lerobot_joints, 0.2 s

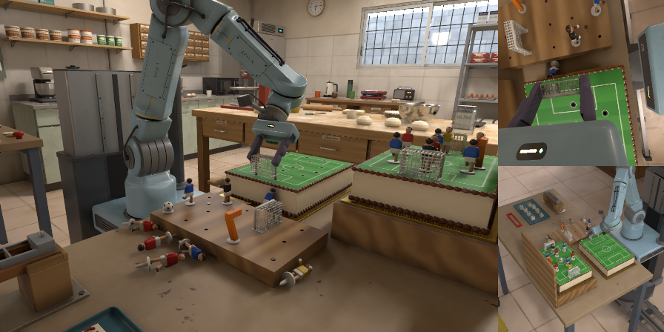R joints 6 16 39 120 -73 95 -63, 410 49 113, 1 -66 -75, -100 0 -1, 58. Torso joints 435. Base. Camera 863 -503 286, -62 74 -27, 76 65 1
{"j1.pos": 6.1, "j2.pos": 16.3, "j3.pos": 39.1, "j4.pos": 120.4, "j5.pos": -73.3, "j6.pos": 95.1, "j7.pos": -63.0, "grip.pos": 81, "t1.pos": 434.8, "forward.pos": 0.0, "left.pos": 0.0, "turn_left.pos": 0.0}

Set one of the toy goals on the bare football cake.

{"j1.pos": 5.9, "j2.pos": 16.8, "j3.pos": 39.0, "j4.pos": 120.8, "j5.pos": -73.4, "j6.pos": 94.5, "j7.pos": -61.9, "grip.pos": 74, "t1.pos": 434.8, "forward.pos": 0.0, "left.pos": 0.0, "turn_left.pos": 0.0}
